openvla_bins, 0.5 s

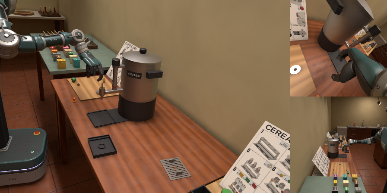R -280 -108 1209, -11 89 45, 90 28 -33, 55, tips 15 12 125, 24 82 125, 6 82 126, -10 40 66, -22 39 60. Base. Camera 656, 12 -89 -45

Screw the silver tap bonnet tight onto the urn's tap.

124 143 219 128 128 129 146 128 128 128 128 128 128 128 128 128 128 128 128 128 128 128 128 128 128
